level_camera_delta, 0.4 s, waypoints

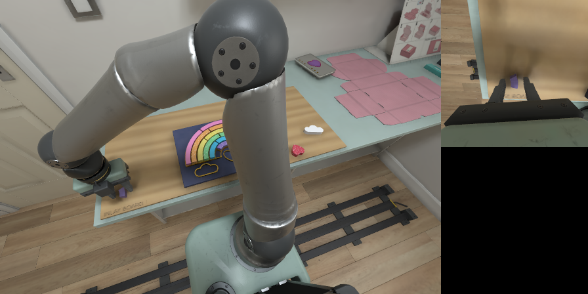R -294 501 191, 0 100 0, 91 0 42, 38. Base. Head -17 55. Camera 1333, 0 82 57, 100 0 0

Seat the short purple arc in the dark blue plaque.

R500500500500500500462 B500500500 E499500
